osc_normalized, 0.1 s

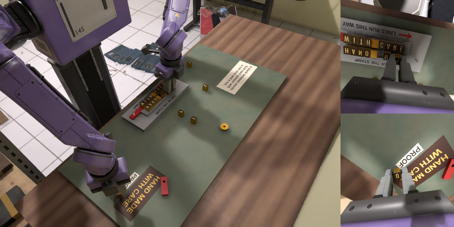R 537 -328 35, 0 0 -100, 55 83 0, 24. L 404 48 58, -15 -1 -99, -3 100 0, 13. Camera 871 -423 687, -46 46 -76, 76 64 -8

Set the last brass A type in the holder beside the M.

[0.000, 0.000, 0.000, 0.000, 0.000, 0.000, 0.48, -0.005, -0.001, -0.007, -0.002, -0.042, 0.000, 0.87]
